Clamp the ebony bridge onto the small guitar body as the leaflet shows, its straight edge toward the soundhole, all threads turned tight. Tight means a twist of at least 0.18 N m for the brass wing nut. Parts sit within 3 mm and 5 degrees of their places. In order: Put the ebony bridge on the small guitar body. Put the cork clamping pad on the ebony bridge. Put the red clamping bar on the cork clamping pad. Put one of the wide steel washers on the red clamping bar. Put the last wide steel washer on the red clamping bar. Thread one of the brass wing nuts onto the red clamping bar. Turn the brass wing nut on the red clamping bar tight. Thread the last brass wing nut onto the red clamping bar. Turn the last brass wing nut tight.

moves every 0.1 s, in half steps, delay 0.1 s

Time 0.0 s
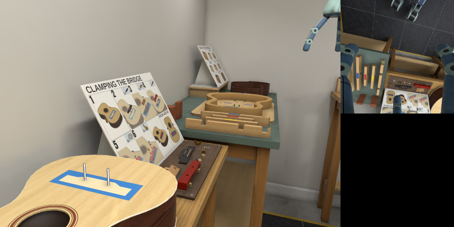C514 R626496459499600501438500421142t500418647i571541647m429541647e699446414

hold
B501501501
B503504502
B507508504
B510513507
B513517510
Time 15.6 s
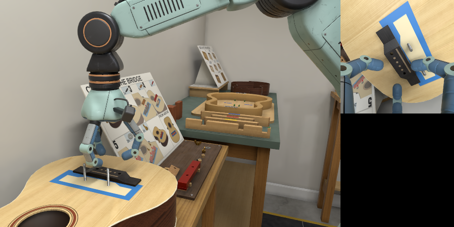C514 R469555381500600500401500486052t500466635i529517635m471517635e552471379

R501506502
R501506502
R501504502500502500500
hold
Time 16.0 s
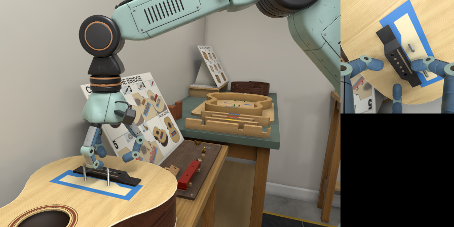C514 R469556381500600500401500486052t500466635i529517635m471517635e552471380

hold
R500514503496500501500
R500526503491498501500
R500528503
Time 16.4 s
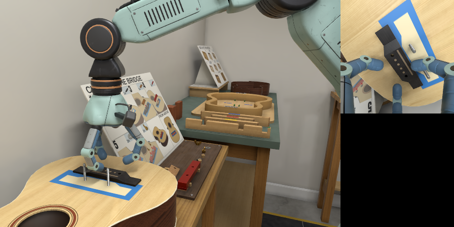C514 R469558381500600498401500487052t500466635i529517635m471517635e552471380

R500522500
R500512497
hold
R500500500
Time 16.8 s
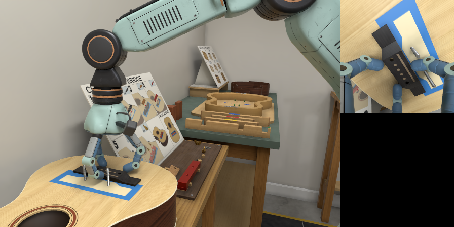C514 R469562381500600496401499486052t500466635i529517635m471517635e551472381

hold
Rt500507498i496497498m504498498
hold
Rt500505498i496497498
Rt500496500i501501500m503498499
Rm505497499
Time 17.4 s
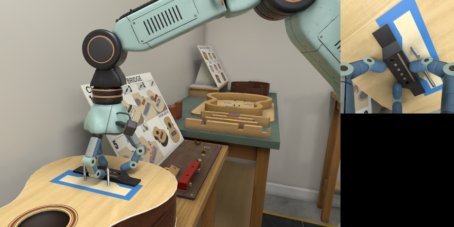C514 R469562381499600496401499486044t500471634i527515633m474515633e551472381

hold
Rm505498499
Rt500502499i498499499m501500499
Rt500503499i496498499m502499499
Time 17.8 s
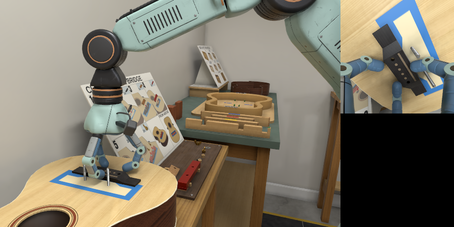C514 R469562381499600496401499486045t500467634i528516633m478512633e551472381

Rt500503499
Rt500502499i496498498m503499499
hold
hold
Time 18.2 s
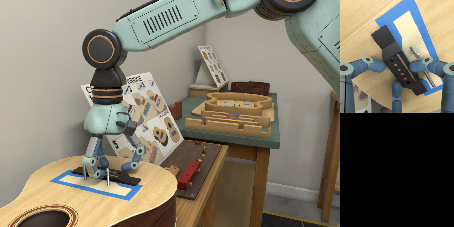C514 R469562381499600496401499486042t500469633i527516633m478511632e551472381

hold
R500488500
R500476500
R500470500
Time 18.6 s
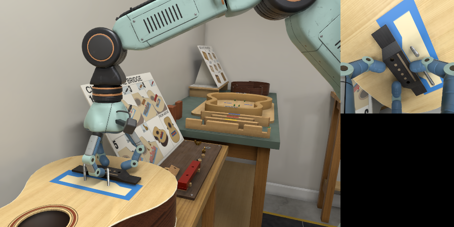C514 R469560381500600496401499486042t500470632i527516633m478511632e551472381

R500470500
R500470500
R499472498
R497476492504500499500
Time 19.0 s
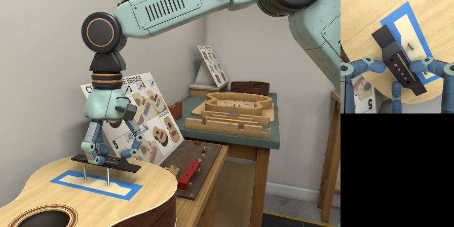C514 R469554381499600496401499486042t500470632i527516633m478511632e552470380

R494482485507500500500
R496490488507500500500
hold
hold
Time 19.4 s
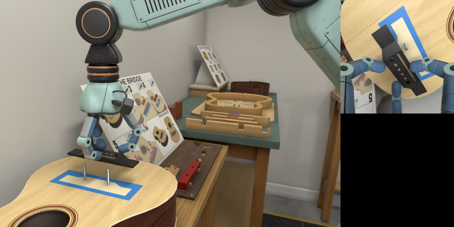C514 R468551379500600501401500486042t500470632i527516633m478511632e552470379

hold
hold
R491502484
R485504469
R485508469
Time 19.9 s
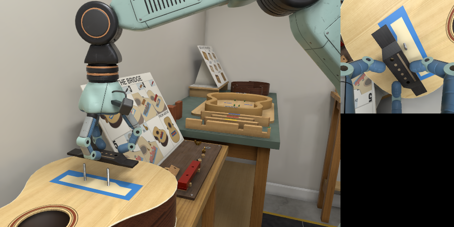C514 R467551378500600501401500486042t500470632i527516633m478511632e552470378

R489508478
R495508489
R499506496
R502506499
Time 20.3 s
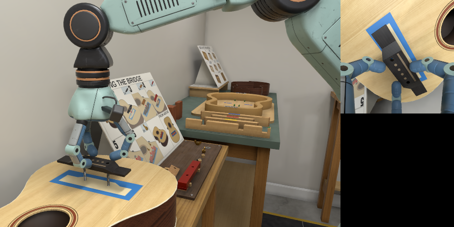C514 R465552373500600501401500486042t500470632i527516633m478511632e549473376

R500508500
R500516500
R500522500
R500524500
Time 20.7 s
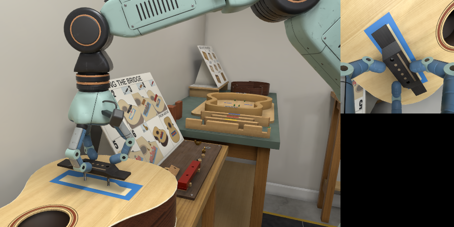C514 R465555373500600501401500486042t500470632i527516633m478511632e549473376

R500526500
R500526500
R501524502
hold
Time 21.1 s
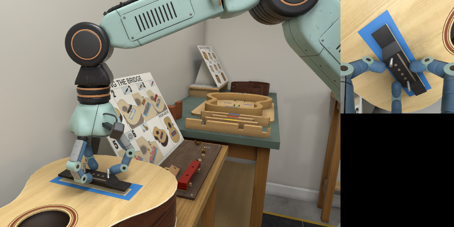C514 R465560373500600501401500486042t500470632i527516633m478511632e548474376

R500504500
hold
hold
Ri497498499
